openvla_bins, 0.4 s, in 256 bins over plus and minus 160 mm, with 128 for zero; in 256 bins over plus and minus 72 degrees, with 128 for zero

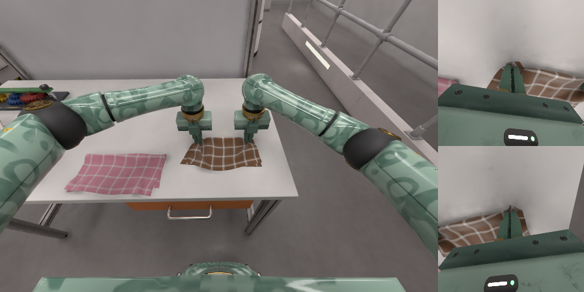R 108 -26 605, 2 62 78, 100 -1 -1, 3. L -79 -23 602, 1 62 79, 100 -2 1, 4. Base. Head 0 52. Camera 1326, 0 -62 -79

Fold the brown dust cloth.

131 129 128 128 128 128 51 125 128 129 128 128 128 51 128 128 128 128 128
